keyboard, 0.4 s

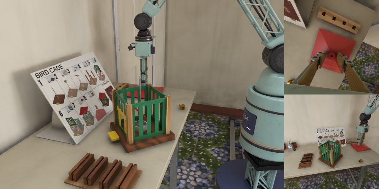R 7 409 1224, 0 100 0, 10 0 100, 52. Base. Camera 475, 0 37 93, 100 1 0

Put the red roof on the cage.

> x52
